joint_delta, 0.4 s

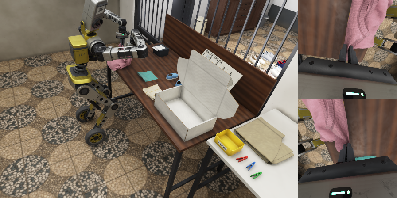R joints 103 36 -91 114 107 -86 -14, 361 -83 904, -6 10 -99, 100 3 -6, 2. L joints 110 43 -100 118 110 -82 -16, 357 120 903, -6 -11 -99, -100 -2 6, 7. Torso joints 290. Base. Camera -378 -1591 1824, 41 64 -64, 87 -48 8

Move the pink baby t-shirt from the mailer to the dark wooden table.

R442466474389467511422498 L435461477389472510424501 B500500500
